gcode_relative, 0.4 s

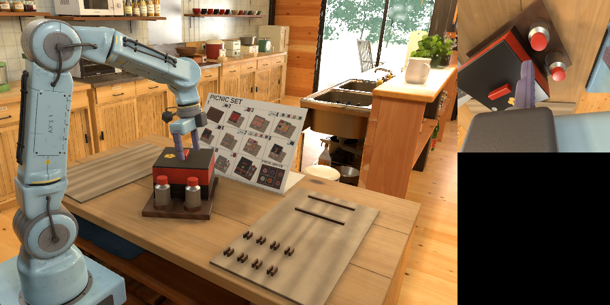R 435 -140 213, 3 -17 -99, -98 -18 0, 72. Base. Camera -310 -752 563, 78 52 -36, 56 -83 2

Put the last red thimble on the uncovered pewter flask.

M2
